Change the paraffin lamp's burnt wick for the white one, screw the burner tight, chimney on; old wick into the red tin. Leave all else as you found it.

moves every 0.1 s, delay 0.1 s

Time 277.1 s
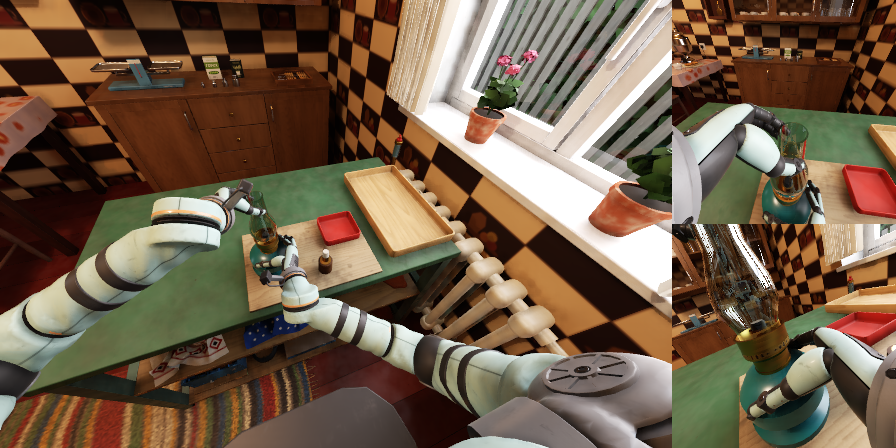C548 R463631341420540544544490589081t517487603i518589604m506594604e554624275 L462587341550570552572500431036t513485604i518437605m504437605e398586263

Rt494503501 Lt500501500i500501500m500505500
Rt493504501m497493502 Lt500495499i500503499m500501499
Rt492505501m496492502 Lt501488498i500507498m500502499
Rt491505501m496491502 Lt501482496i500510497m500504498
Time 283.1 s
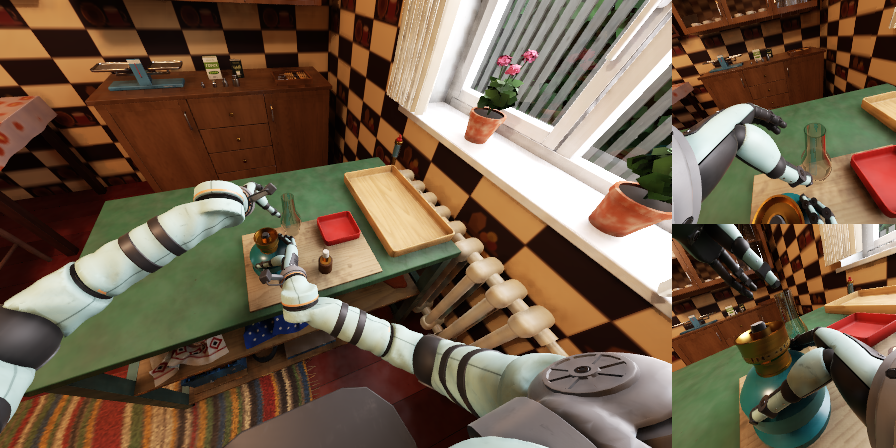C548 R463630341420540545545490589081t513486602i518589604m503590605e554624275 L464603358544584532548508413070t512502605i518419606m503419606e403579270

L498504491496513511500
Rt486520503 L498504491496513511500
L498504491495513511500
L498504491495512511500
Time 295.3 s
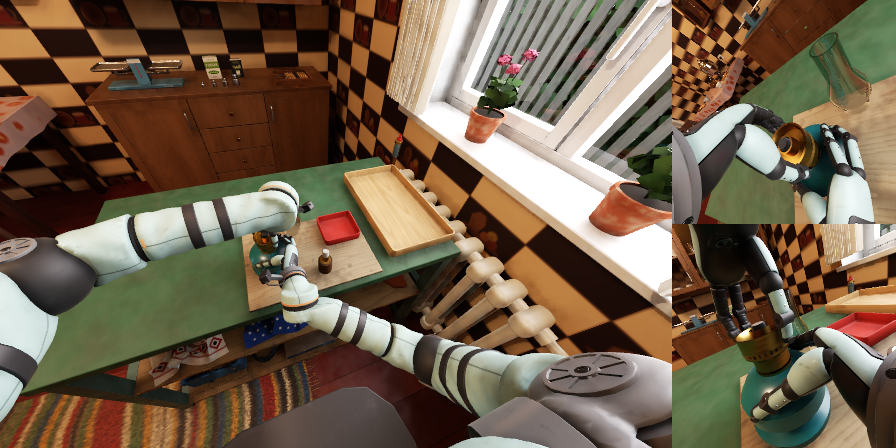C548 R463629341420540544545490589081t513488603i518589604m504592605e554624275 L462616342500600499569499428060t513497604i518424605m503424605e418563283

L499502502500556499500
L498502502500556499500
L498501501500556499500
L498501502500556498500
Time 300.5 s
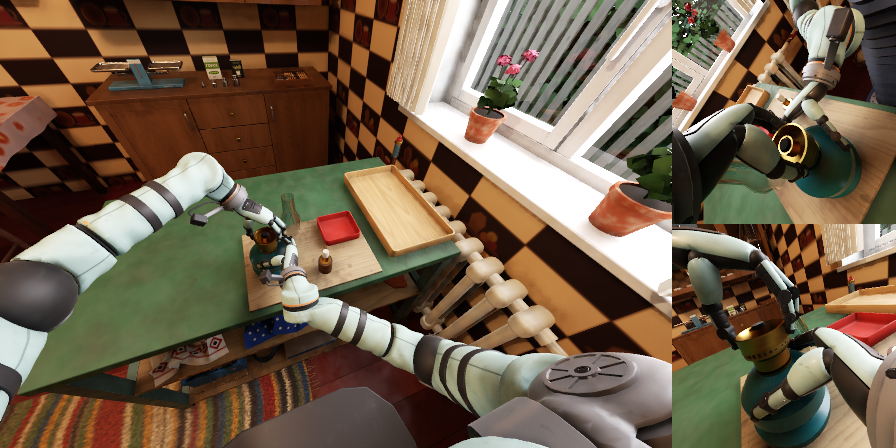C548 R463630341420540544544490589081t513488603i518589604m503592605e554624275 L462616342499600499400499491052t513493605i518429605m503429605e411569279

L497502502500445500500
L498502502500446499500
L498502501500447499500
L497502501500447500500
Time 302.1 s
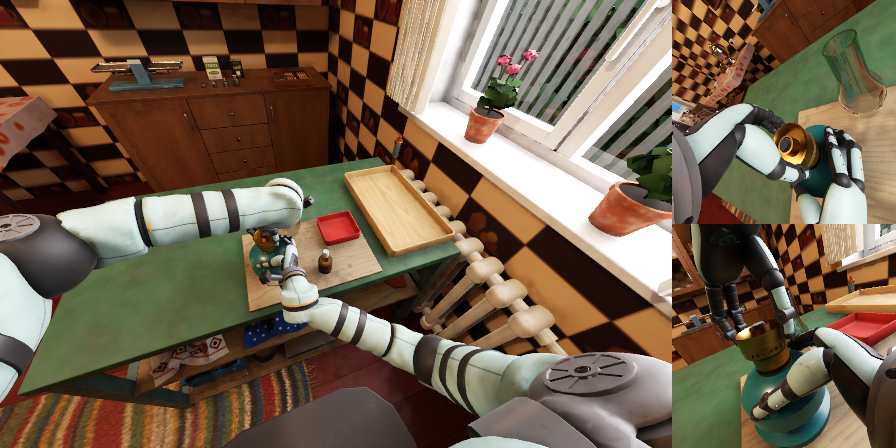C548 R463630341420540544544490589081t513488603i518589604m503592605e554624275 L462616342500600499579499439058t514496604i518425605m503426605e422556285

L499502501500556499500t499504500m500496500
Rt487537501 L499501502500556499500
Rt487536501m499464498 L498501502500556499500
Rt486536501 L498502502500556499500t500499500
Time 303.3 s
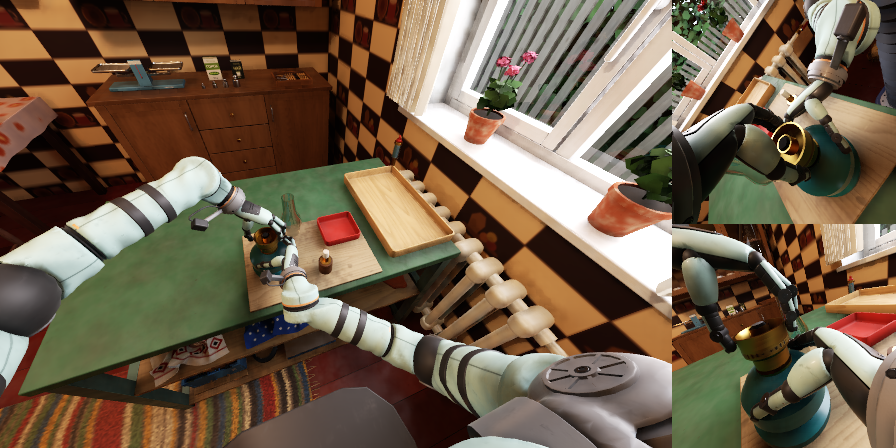C547 R463630341420540544544490589081t513488603i518589604m504592605e554625275 L462616342501600500400501509058t513495604i518425605m503425605e413568280

L499501502499508500500t500495500i500505500m500505500
L498501502499479501500t499500500i500505500m500505500
L498501502499456501500t500498500i500501500m501500500
L497501502500446500500t500492500i499504500m500502500e457489479
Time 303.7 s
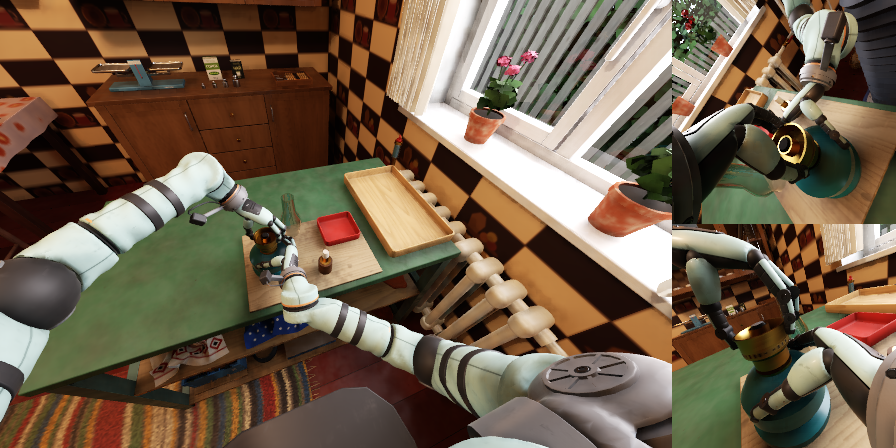C547 R463630341420540544545490589081t513488603i518589604m504592605e554625275 L462616342499600500400499495054t513495604i518428605m503428605e412568279

Rt485532501 L497502502500445500500t501485499i499508499m500504499
L498502501500446499500t501482498i499512499m500506499
Rt485533501 L498502501500448499500m500507499
L498502501500449499500t500484499
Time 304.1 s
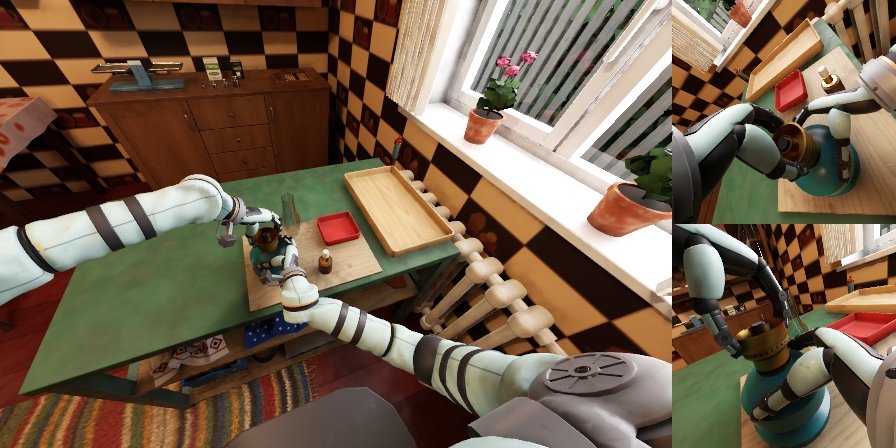C547 R463630341420540544544490589081t512488603i518589604m504592605e554625275 L462616342499600499435499424051t513492604i518428605m503428605e398561273

L498501502501448500500
Rt485532502 L498501503501446501500
L498502502501445500500
Rt485531502 L498501502500445500500
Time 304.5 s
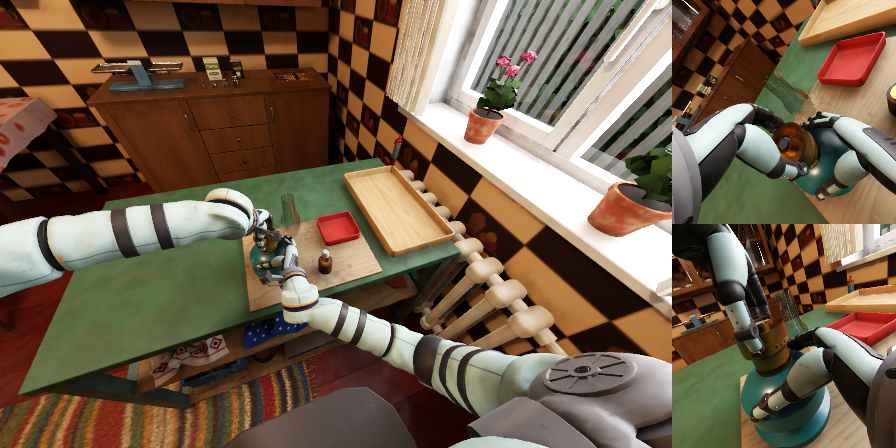C547 R463630341420540544545490589081t513488603i518589604m504591605e554625275 L462616342501600499508499400051t513492605i518428605m503428605e401556276

L498501502500444501500t500486499i499510500m500506500
L498502502500444502500t500494500i500505500m500502500e553487523
L498501502500446502500t499500500i500499500m500499500
Rm498465498 L498501502500462501500t500501500m500498500
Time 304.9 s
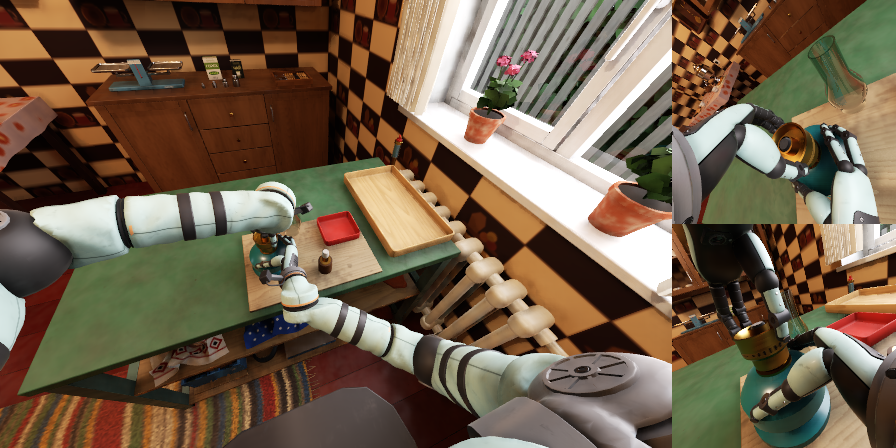C548 R463629341420540544545490589081t513487603i518589604m504591605e553625275 L462615342501600500585499448053t514494605i519428605m504428605e423552286

L498501502500485501500t500501500i500498500m500498500
Rt485531502 L498501502500513501500t500501500i500497500m500497500
L498501502500539500500t500503500i500496500m500496500
L498502501499552499500t499506500i499495500m500495500
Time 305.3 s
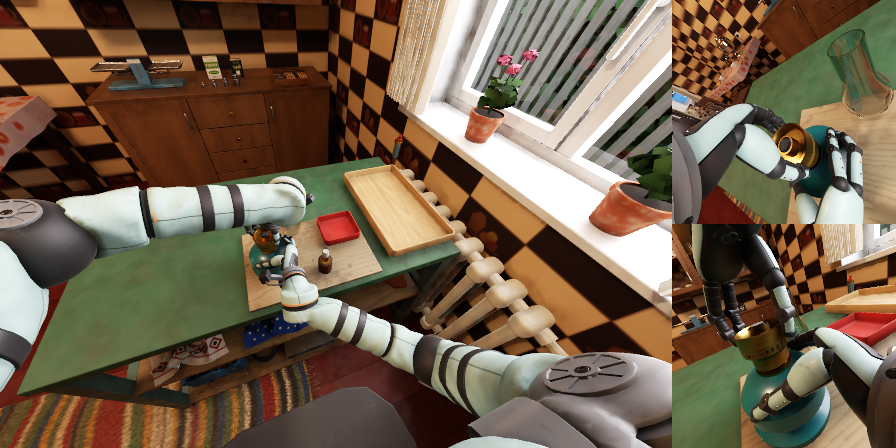C548 R463629341420540544545490589081t512487603i518589604m504591605e553625275 L462615342500600500577500437059t514496605i519424605m503424605e420552285

L498502501500555499500
Rt485532501 L499502502500556499500t500503500e462508481
L499501502500556499500
L498501501500556499500
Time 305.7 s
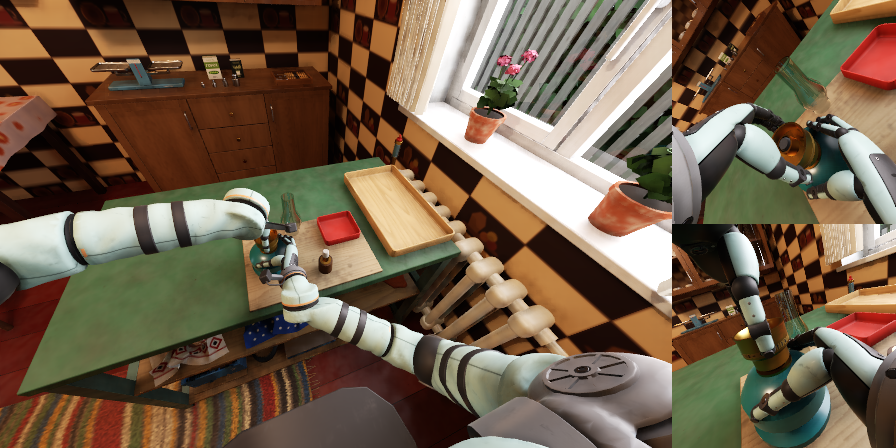C547 R463630341420540544545490589081t512488603i518589604m504591605e554625275 L463616342499600499506499400067t513501605i518421605m503421605e403557277

Rt485531502 L498502501500556498500
L498501502500555498500
Rt485530502 L498500504501552498500
Rt485529502 L497500504501552498500
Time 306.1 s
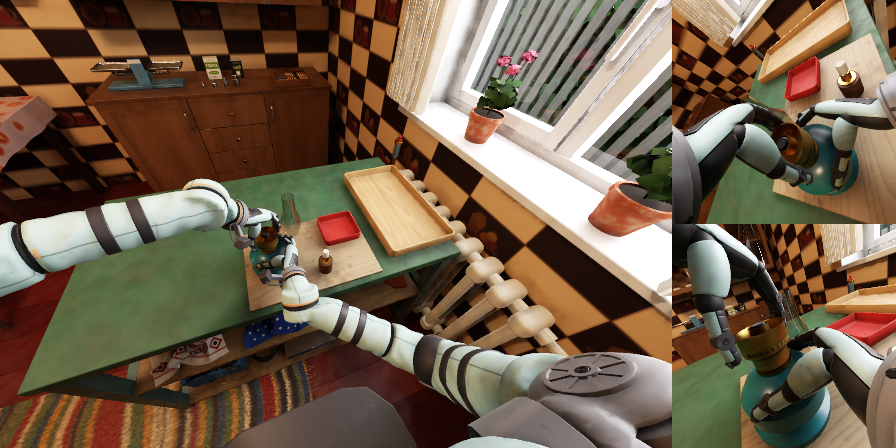C547 R463630341420540544545490589081t512487602i518589604m504591605e554625275 L462616341499600498439498421067t513501605i518421605m503421605e397558273

L498501503500554498500
L499501503500555498500t499496500i500506500m500505500
Rt485529502 L499501503500556499500
Rt485528502 L500500502501544499500t500496500i500505500m500505500
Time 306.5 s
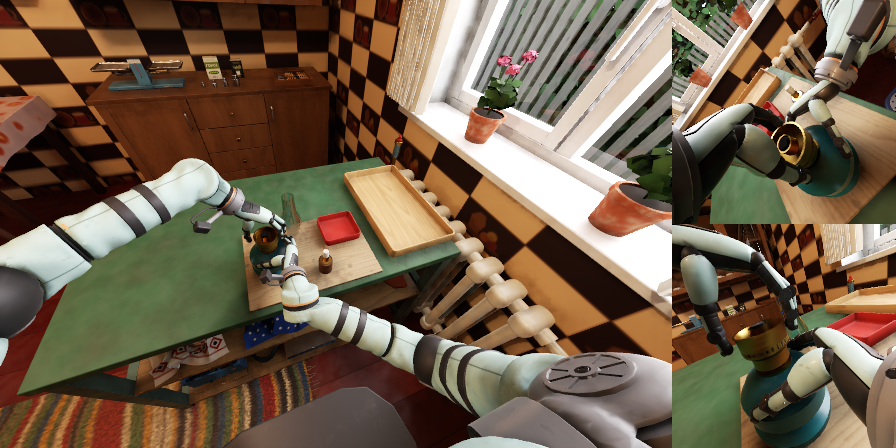C548 R463630341420540544545490589081t512487602i518589604m504591605e554625275 L462616342500600499401500490063t513499605i518424605m503423605e405566276

L500501501500521499500t500496500i500501500m500505500
Rm498465497 L498501502t500496500m500505500
Lt500496500i500499500m500505500
Rt486527502 Lt500496500m500501500
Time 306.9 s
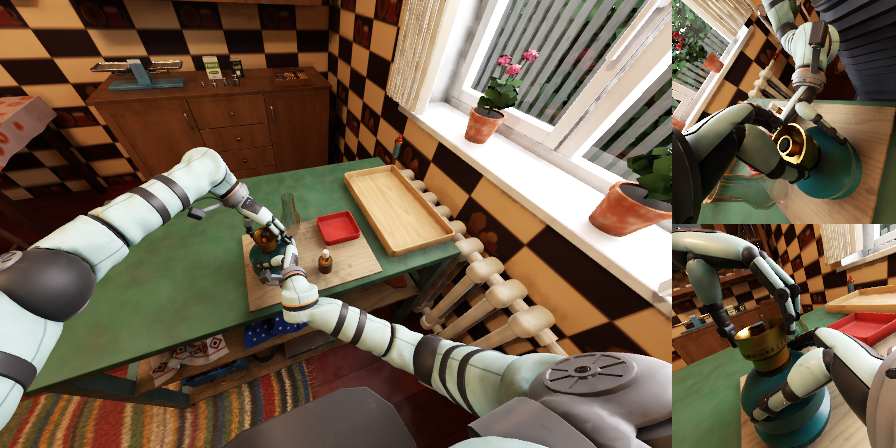C548 R463630341420540545545490589081t512487602i518589604m503591605e554625275 L462615342501600500402501519055t513495605i518426605m503428605e416567282

L498502502500487501500t500496500i500504500m500502500
Rt486527502 L498502502500465501500t500489500i500509500m500504499e464497484
Rt486527502 L498501502500450500500t501484499i500512500m500507499
L497501501500445500500
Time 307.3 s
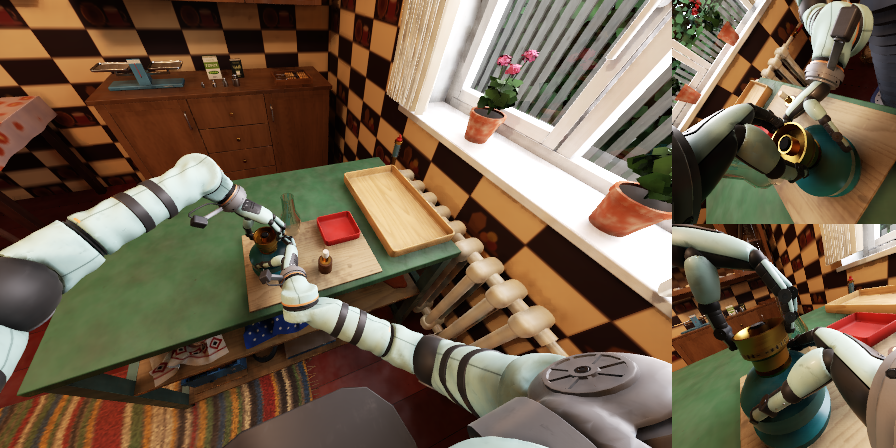C548 R463630341420540545545490589081t512486602i518589604m503590605e554625275 L462616342499600500401499484053t513493605i518428605m504428605e409567278

Rt486526502 L497501501500446499500t501484498i499512499m500508499
L498502501501449499500
Rt486525502 L499502500500451499500e499478502
Rt485524502 L498501500500449499500e507495506
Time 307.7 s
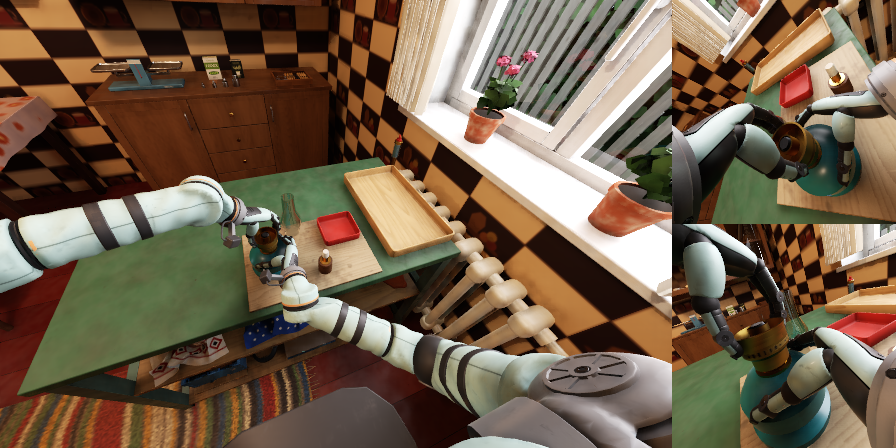C547 R463630341420540545545490589081t513486602i518589604m503590605e554624275 L462616342499600499449499414051t513492604i518428605m503429605e397556273

Rm498466498 L498501501501446500500
Rt485523502 L498501502501444500500
Rt485522502 L499501502500444501500
Rt485521502 L499501502500444501500
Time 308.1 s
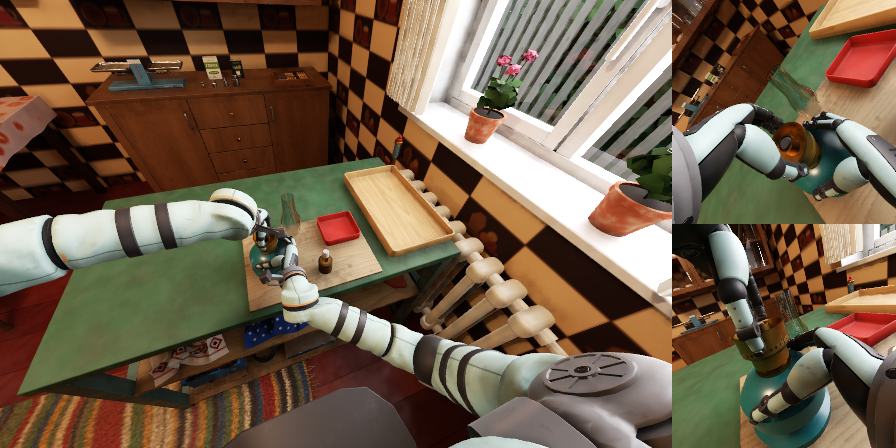C547 R463630341420540545545490589081t512486602i518589604m503590605e554624275 L462616342501600499529499404051t513493604i518429605m503429605e406555279

L499501502500445501500t500489500i500507500m500504500e550487523
Rt485520502 L499501501500445501500t500497500i500501500m500501500
L499500501500452502500t501500500i500499500m500499500
Rt485520502 L499500502500473502500t501500500i500498500m500498500
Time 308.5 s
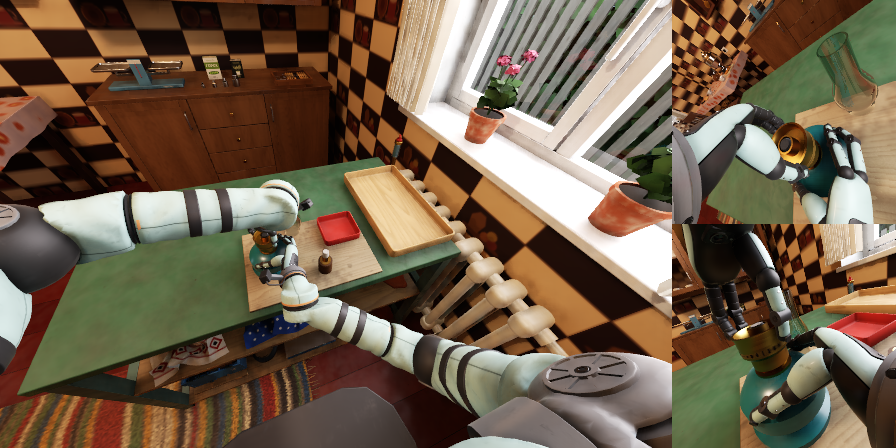C548 R463630341420540545545490589081t512485601i518589604m503589605e554624275 L462616342501600500585499447053t513495604i518428605m503429605e420552285

Rt485520502 L498501502500498501500t501501500i500497500m500497500
L498501501499526500500t501502500i500497500m500497500
Rt485520502 L498501501499547499500t500506500i500494500m500493500
Rm498468498 L498502501500554499500t500505500
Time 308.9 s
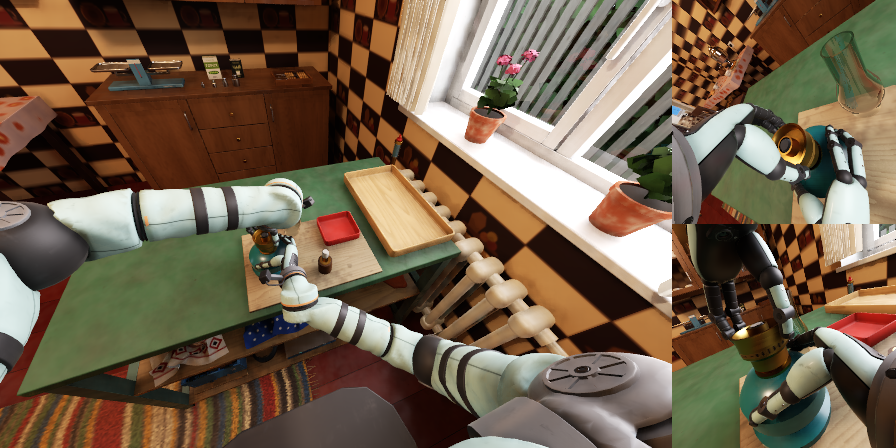C548 R463630341420540545545490589081t512484601i518589604m503589605e553624274 L462615341500600499577499437059t513497604i518425605m503426605e422552285

Rt484519502 L498502501500555499500m500496500
Rt483520501 L499502501500556499500t500501500e464507481
Rt484519502 L498501501500556499500
L498501501500556499500
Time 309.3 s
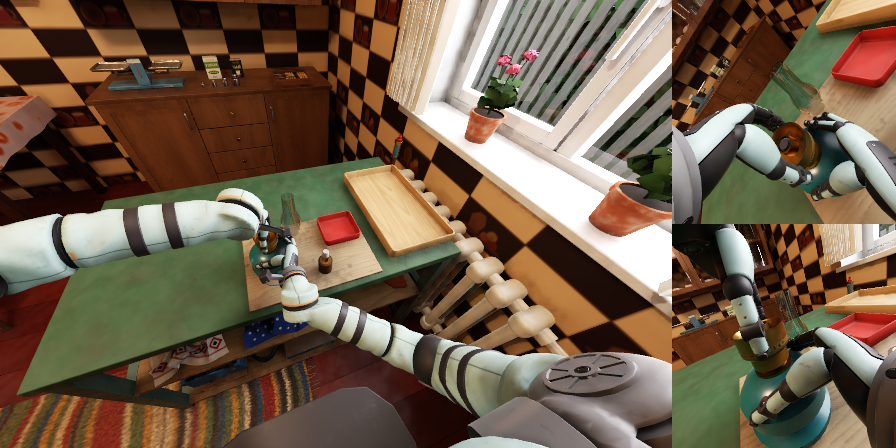C548 R463629341420540545545490589081t512484601i518589604m503589605e554624275 L462615341499600499495499400068t513501604i518421605m503421605e401557275

L498501502500555498500
Rt484519502m497468498 L498501503500553498500
L497501503500551498500
Rt483519502m498469498 L498501503500552498500
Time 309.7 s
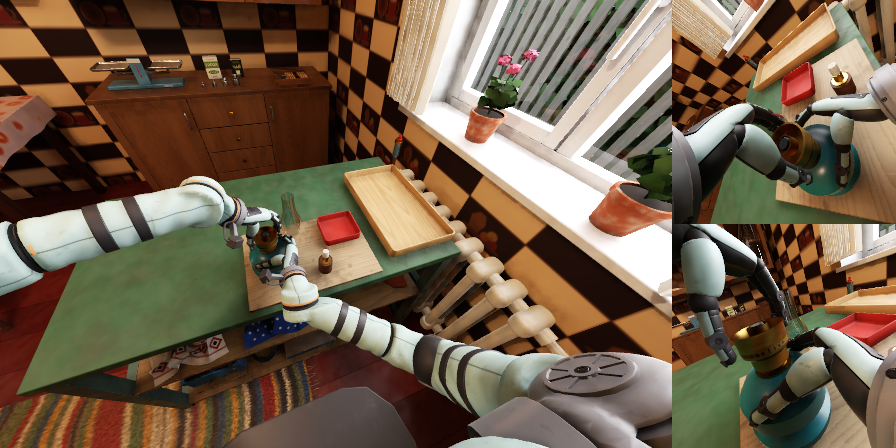C548 R463629341420540545545490589081t512484601i518589604m503589605e554624275 L462615341498600499431498428068t513501604i518421605m503421605e397558272

L499501503500554498500t500497500i500503500m500503500
L499501502500555498500t500494500i500506500m500505500
Rt485519502 L500501501500552499500
L500500501500533499500t499495500i500506500m500505500
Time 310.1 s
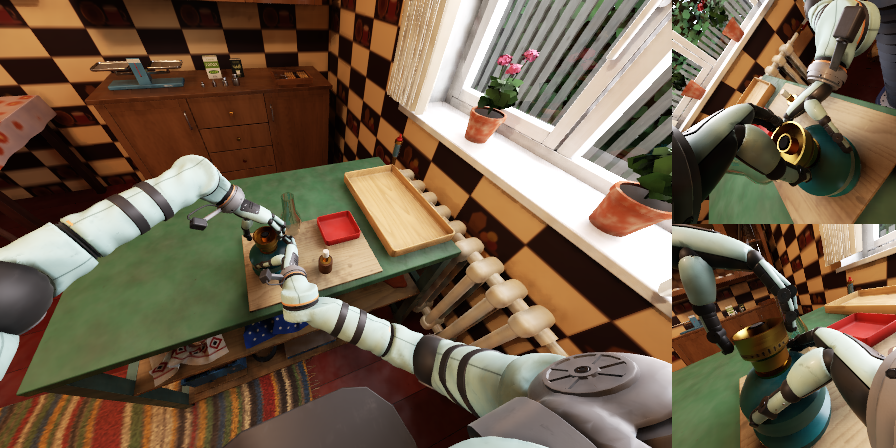C548 R464629341420540545545490589081t512484601i518589604m503589605e554624274 L462615341500600501400500509059t513497604i518425605m503425605e412567280

Rm498469499 L499501502499508500500t499495500i500506500m500505500
Rt486519503 L498501502499480501500t500495500i500501500m500505500
Rm498470499 L498501501499458501500t500501500m500505500e462494482
L497501501500449500500t500497500i499503500m500501500
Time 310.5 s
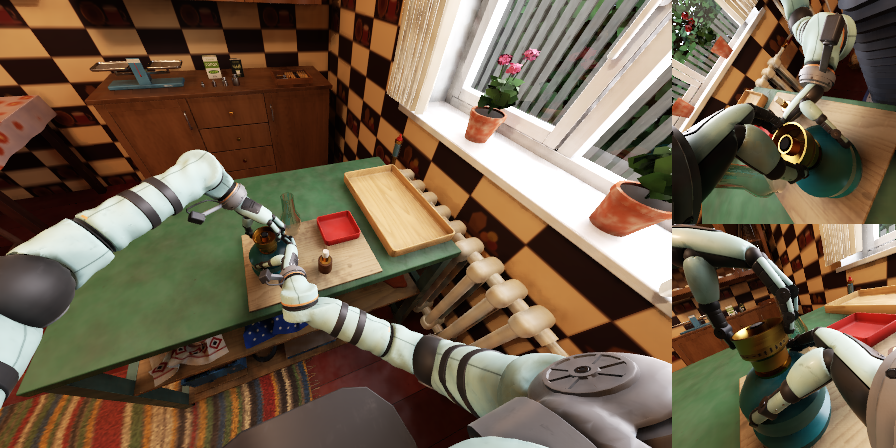C548 R463629341420540545545490589081t512484601i518589604m503589605e553624274 L462615341499600500400499497053t512494604i518427605m503429605e412567279

Rt486519503 L497502501500448500500t501490500i499508500m500502499
L498502501500449499500t501484499i499511500m500505499
Rt486519503 L499501501500450499500t501483499i500513500m500507499
L499502500500451499500t501483498i500513499
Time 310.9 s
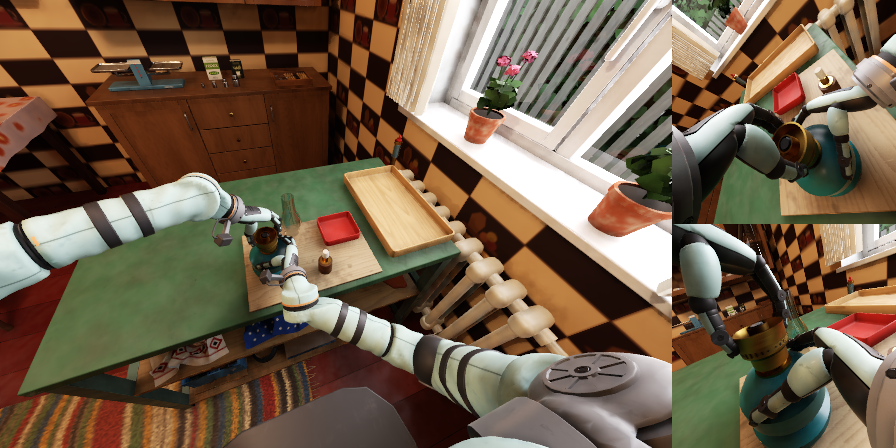C547 R463630341420540545545490589081t513485601i518589604m503589605e554624275 L462616342499600499431499428051t513493604i518428605m503429605e398560273

Rt486520503 L499501501500451499500
Rm498470499 L499501502501449500500
Rt486521503 L498501502501448500500
L499501502500448500500
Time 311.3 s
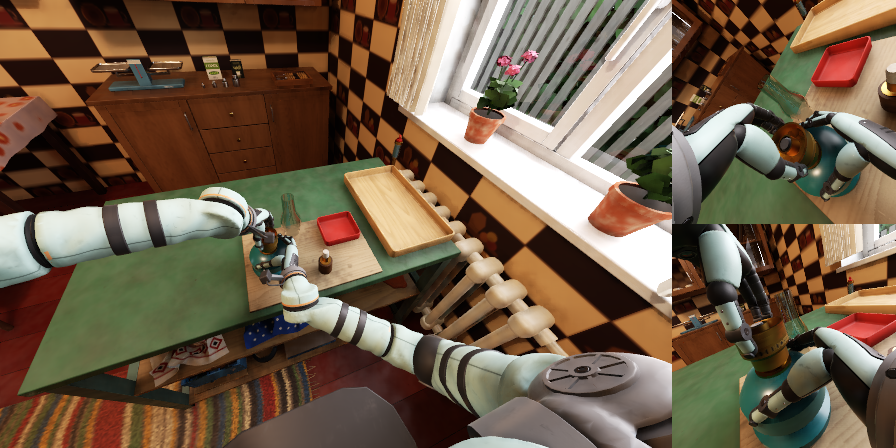C547 R463630341420540545545490589081t513485601i518589604m503589605e554624275 L462615342501600499499499400051t512493604i518429605m503430605e400553275

Rt486521503m498470499 L499501502500449501500
L498499503500465502500
Rt486522503m498471499 L498497503
L497497503500497500500
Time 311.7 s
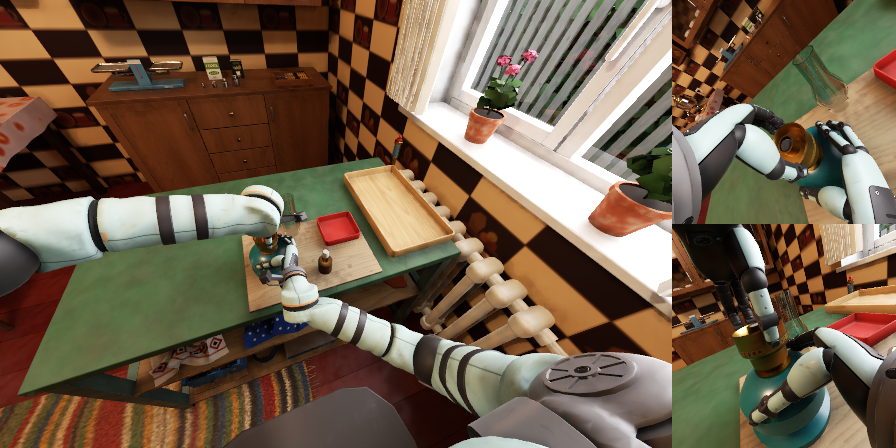C548 R463630341420540545545490589081t513485602i518589604m504589605e553624275 L462615342500600499555499417051t512493604i518429605m503430605e413551282

Rm497471499
L499500502500500500500
hold
Rt486523503
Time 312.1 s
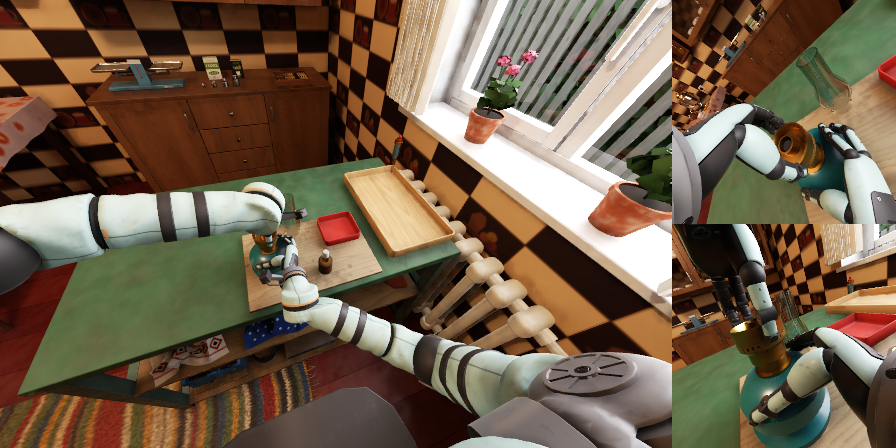C547 R463630341420540545545490589081t513485602i518589604m503589605e554624275 L462614342500600500556500417051t512493604i518429605m503430605e413551282

L498502501
hold
hold
R499500501 L498496500500500499500
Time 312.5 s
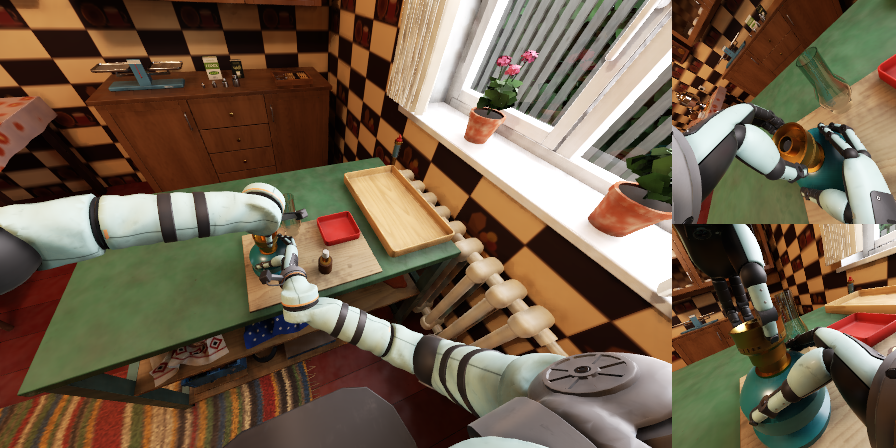C547 R463630341420540545545490589081t512485602i518589604m503590605e554624275 L462614342500600500556500417051t512493604i518429605m503430605e413551282

R499492501498499498500t492514503i500497501m498485501 L499490499501500498500
R499489501497496496500t500507502i500492501m501496500 L499480499e501481500
R499489501496494494500t504503502i500489501m503502500 L497470499
R499490501496493493500i500488500m502505499 L494466497499503500500
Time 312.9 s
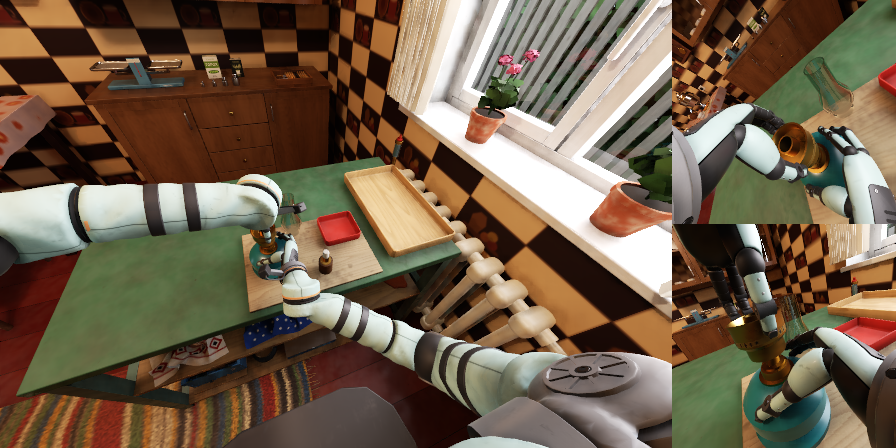C548 R464626341420545540541491591080t509491603i518583606m502584606e554624275 L462607341502600501556500417051t512493604i518429605m503430605e412547281

R499491501496493493500t503498500i500489500e511493516 L488469495499507500500
R498492501496493493500i500489500 L481481492500512500500
R497492501495493493500i500488500m500501500 L474495489500516500500
R498492502495493493500t500505502i500502500 L472501487499518500500
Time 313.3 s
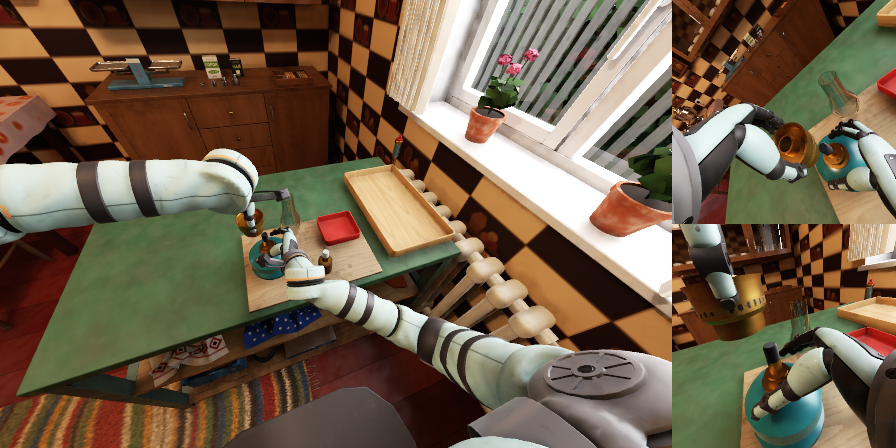C548 R463622340422555529531493595077t512489603i518569606m503589605e556621282 L456596338502600501544500410051t512493604i518429605m503430605e404540276

R498492502495493493500t500513503i500501500m500497501 L472502487499518500500
R499492502495493492500t500504501i500495500m500494500 L472502487500518500500
R499492502496493493500t500506500i500495500m500489500 L472502487500518500500
R498494502497494494500t500508499i500495500m500489500 L472502487499518500500
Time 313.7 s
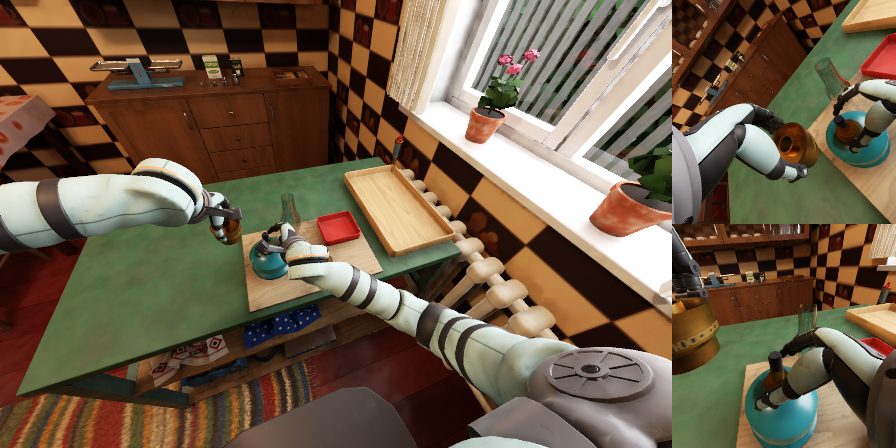C548 R464618341426565517520497598065t513497605i518565606m503585605e556618288 L444596332501600500517500402051t512493604i518429605m503430605e389543265

R498496502497496496500t500510500i500497500m500488500 L472502488499518500500
R499498501498498498500t500510500m500488500 L474502488500517500500
R499500501t500510500m500488500 L477502490500515500500
Rt500509500m500489500 L482501493499511500500
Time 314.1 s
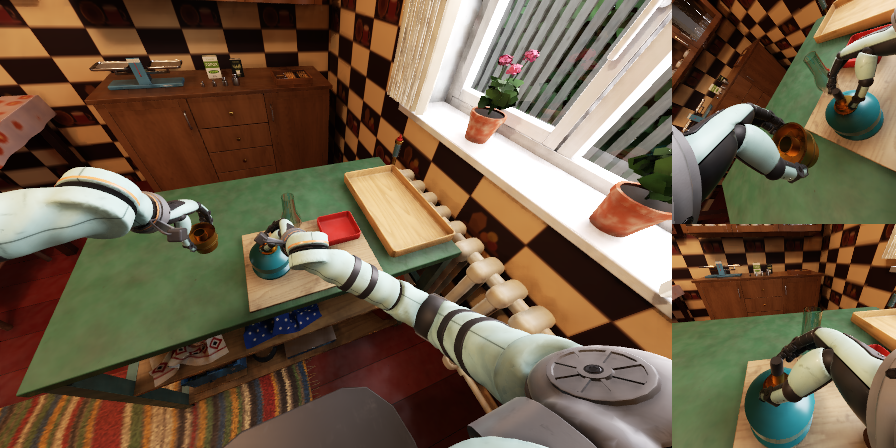C548 R464617341429569511515500599045t513508605i518561606m503570605e555615292 L433597326501600500491500400051t512493604i518429605m503430605e379544251

Rt500509500m500495500 L488501496499507500500
R499501501t500503500m500496500 L493501498500504500500
Ri500499500m500499500 L496502499
Rt500502500m500498500
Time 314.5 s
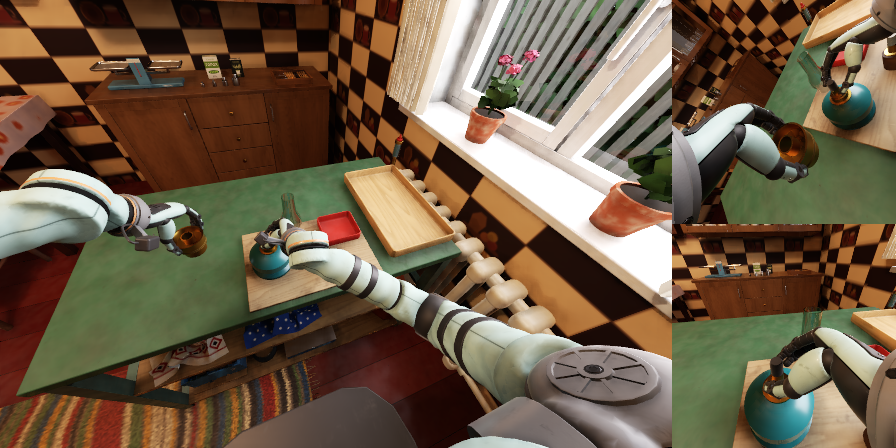C548 R464617341428569511515500599032t513516605i518561606m503561605e555615292 L429597324500600500481500402051t512493604i518429605m503430605e375544245

Rm500499500
L498500501
Ri500501500
Rt500504500i500496500m500497500
R498500501499500499500t500507500i500494500m500495500
R498500502i500494500m500495500
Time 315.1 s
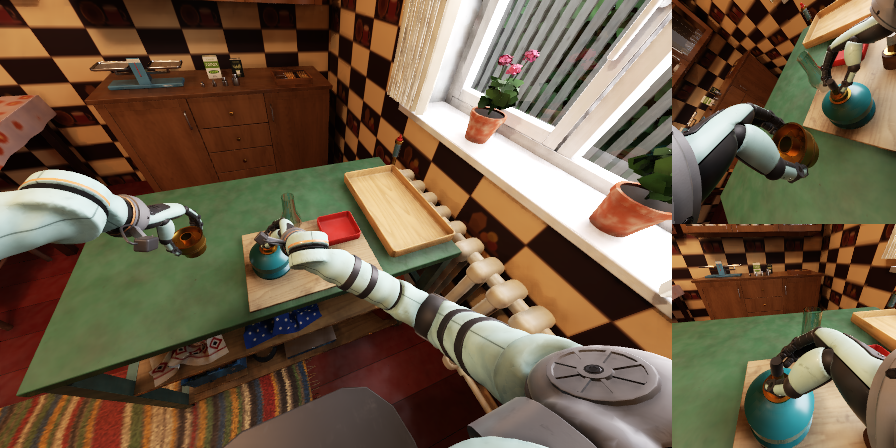C548 R464617341429569511515500599026t513520605i518558606m503559605e555615292 L429597324500600500482500402051t512493604i518429605m503430605e375544245

Rt500506500i500493500m500495500
Rt500506500i500493500m500495500
Rt500506500i500493500m500495500 Lt503482498i499511499
Rt500501499i500498499m500495500
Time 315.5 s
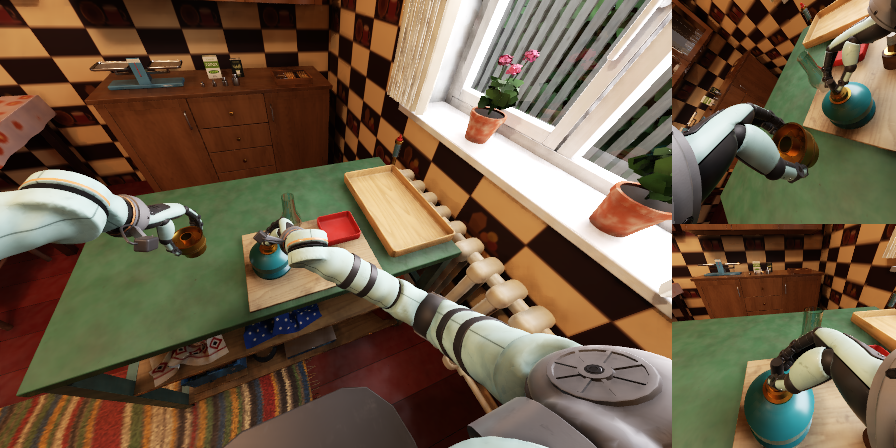C548 R463616341429570510515500599014t513526605i518552606m503553606e555615292 L429597324500600500482500402051t512493604i518429605m503430605e375544245

Rt500504499i500495499m500499500
Rt501509497i500493498m500499499
Rt501514496i499491497m500498498 Lt500483498
Rt501516495i499490496m500497498
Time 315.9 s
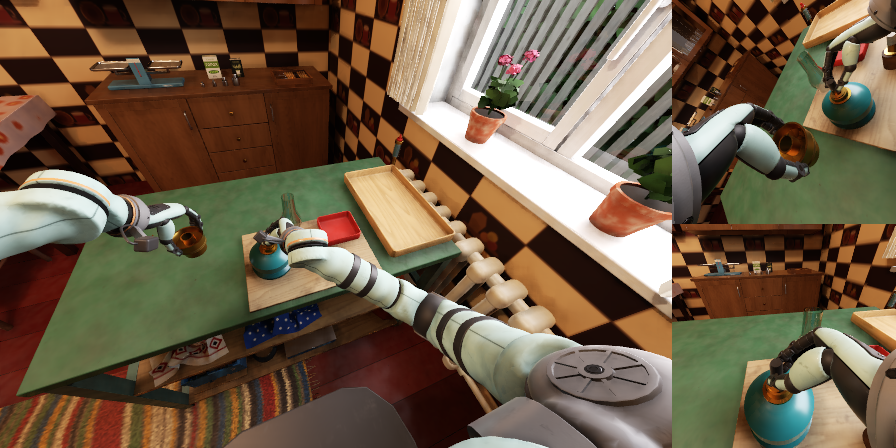C548 R463616341429570510515500599013t513525605i518550606m503551606e555615292 L429597324500600500482500402051t514493604i518429605m503430605e375544245

hold
Rt502514496
R499499501
R499491501e505497504
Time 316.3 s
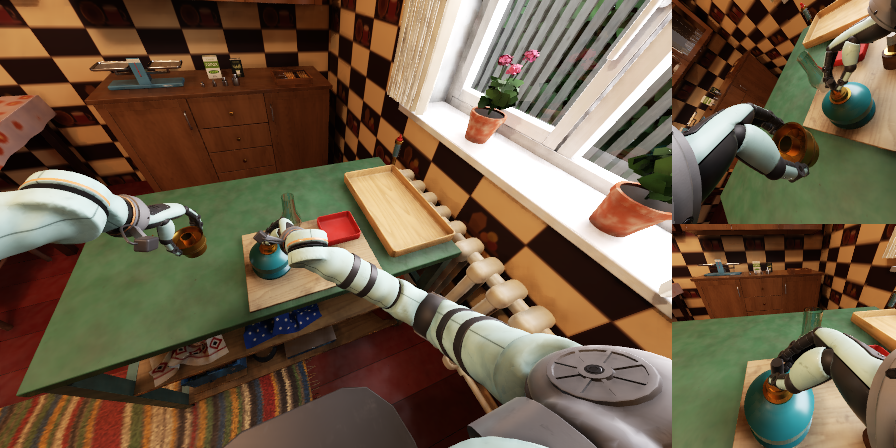C548 R463616341429570510515500599011t512527605i518550606m503551605e555615292 L429597324500600500482500402051t513493604i518429605m503430605e375544245

R498482501
R498473501
R500469502500499498500 Lt499483498m501505499
R505475506501498493500
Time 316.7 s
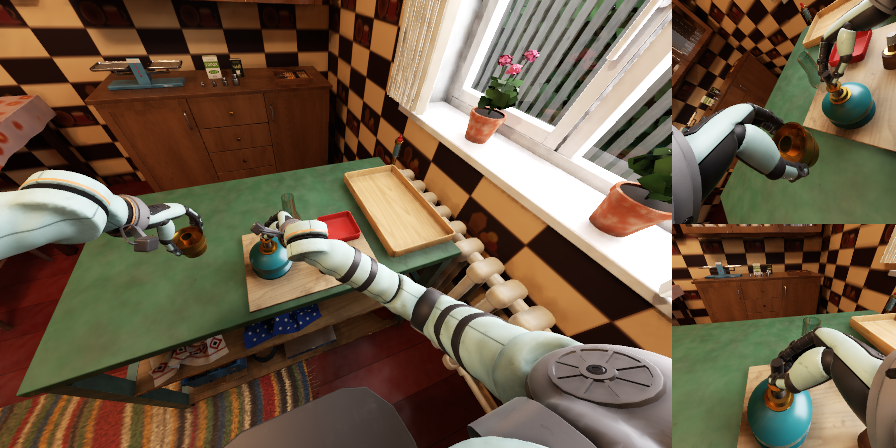C548 R463607341429570510514500599011t512527605i518550606m503551605e551612296 L429597324500600500482500402051t513493604i518429605m503430605e375544245

R510486510501497488500e504487515
R514498514501496485500
R516506515501495483500
R516509515501495482500
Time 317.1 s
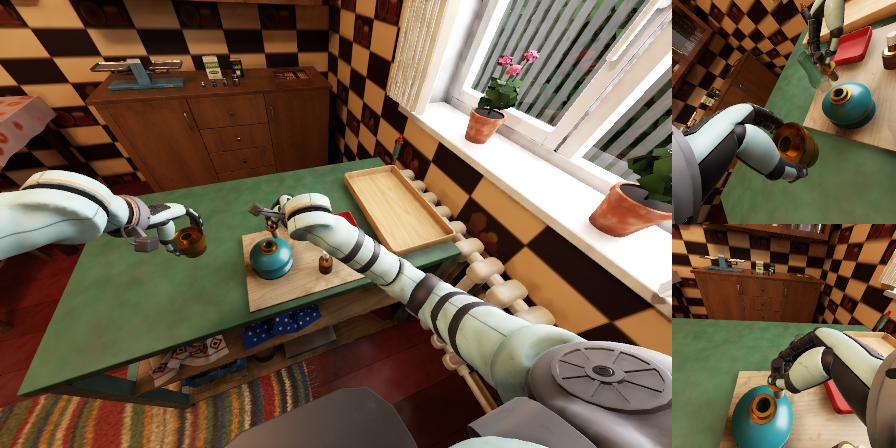C548 R469603346443582508509497600011t512527605i518550606m503551605e552607302 L429597324500600500482500402051t512493604i518429605m503430605e375545245

R515510515501495482500
R515510514501495483500
R516511514501495483500
R516510514502495483500
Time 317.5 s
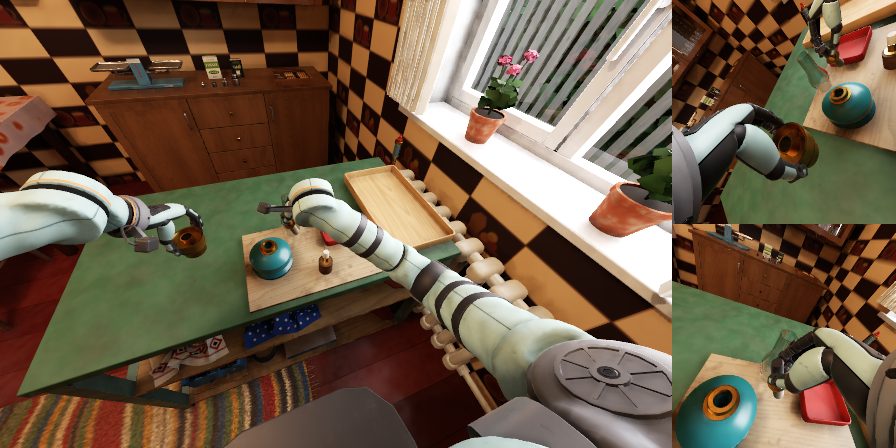C548 R477607351463593506501494600011t512527605i518550606m503551605e554603305 L429597324500600500482500402051t512493604i518429605m503430605e375545245

R516510515502495482500
R515511515501495482500
R515511514501495483500 Lt502483499
R515511514501495483500e510490508
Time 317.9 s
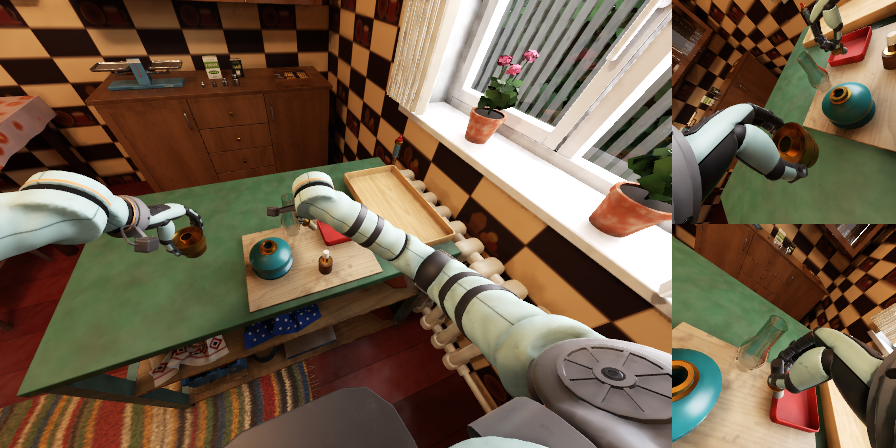C548 R486613358491599506490493599011t512527605i518550606m503551605e556598310 L429597324500600500482500402051t512493604i518429605m503430605e375544245

R515511514502495483500
R516511514502495482500
R516511514501495482500
R515511514501495483500
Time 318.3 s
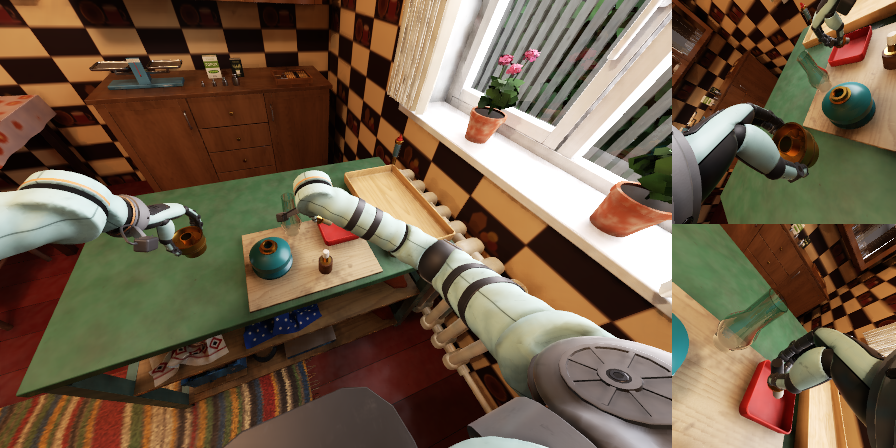C548 R493617363514599508482494598011t512527605i518550606m503551605e557594312 L429597324500600500482500402051t512493605i518429605m503430605e375544245

R515512514501495483500
R514512513501496484500
R512513512501496486500
R508514508501497490500
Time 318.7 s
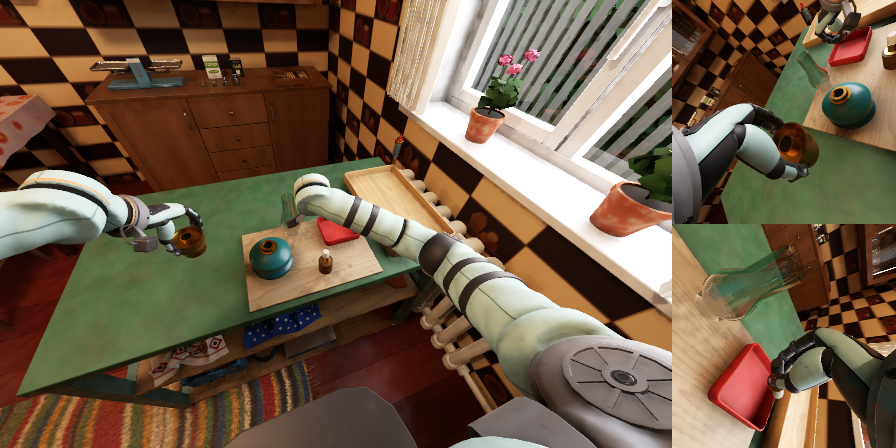C548 R502622369540591512473499596011t512527605i518550606m503551605e557591314 L429597324500600500482500402051t512493605i518429605m503430605e375544245

R504514505501498495500
R501509502501499498500
R500504501500500499500
R499502501
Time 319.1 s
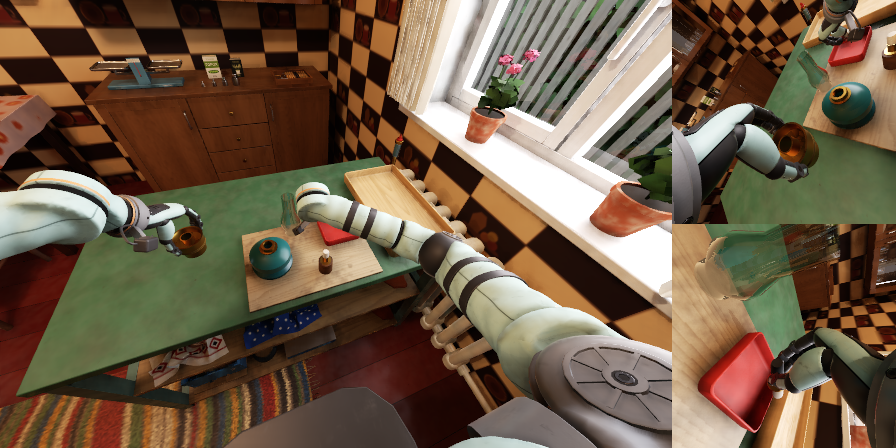C548 R505627371546587514471500596011t512527605i518550606m503551605e558592314 L429597324500600500482500402051t512493605i518429605m503430605e375544245

hold
hold
R499503500501500497500
R499508500502501495500
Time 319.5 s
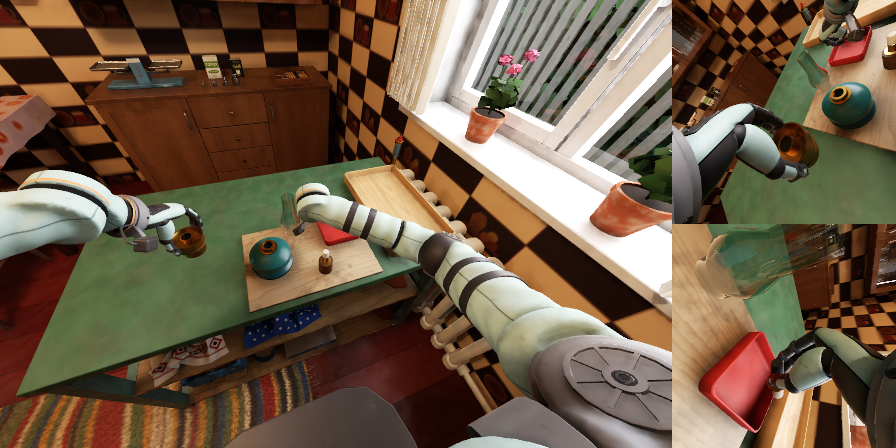C548 R505627371547587514471501596011t512527605i518550606m503551605e557592314 L429597324500600500482500402051t512493605i518429605m503430605e375544245

R499516501501501496500
R499522501e503502498
R499521500
R499517500t502511497i499492498
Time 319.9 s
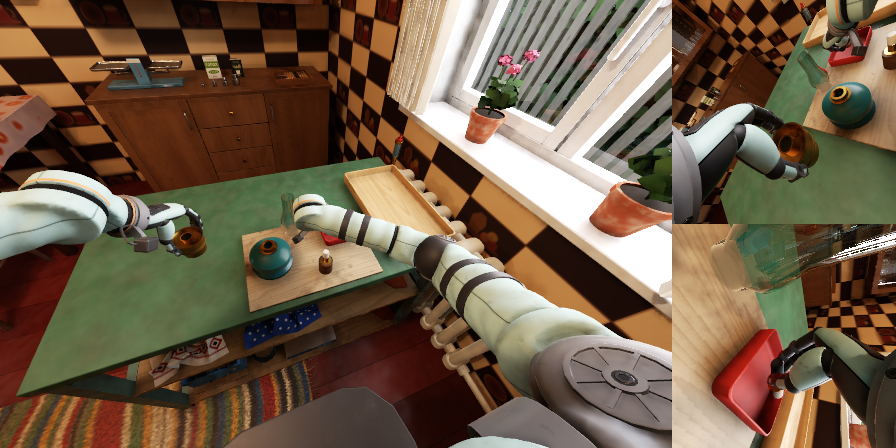C548 R505634371551585514472501596011t512527605i518550606m503551605e556593313 L429597324500600500482500402051t512493605i518429605m503430605e375545245

R499510501t501504499i500497499m500499500
Rt500499500i500501500m500501500
Rt500499500m500502500
Rt500498500i500502500m500502500
